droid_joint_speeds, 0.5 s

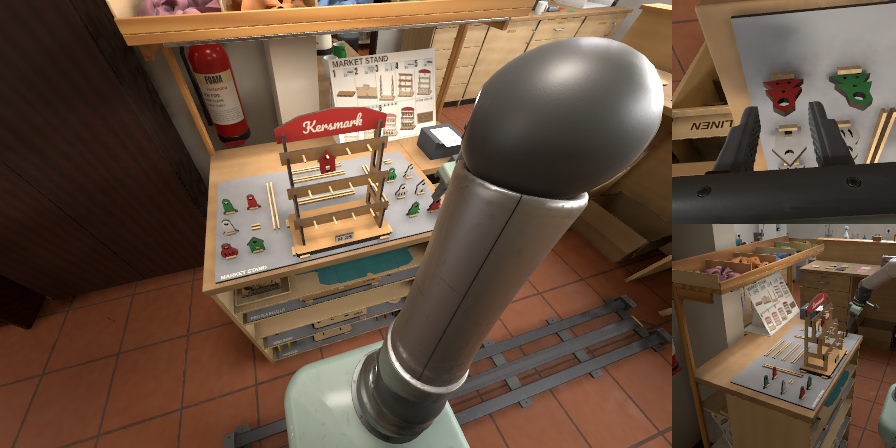R joints 24 9 -21 114 20 48 -58, 402 -290 88, 27 0 -96, -1 100 0, 38. Torso joints 394. Base. Camera 6 129 551, 62 -18 -76, -28 -96 0

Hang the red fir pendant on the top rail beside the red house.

[0.01, 0.08, 0.02, 0.04, 0.07, -0.11, -0.06, 0.66, 0.000, 0.000, 0.000, 0.000]
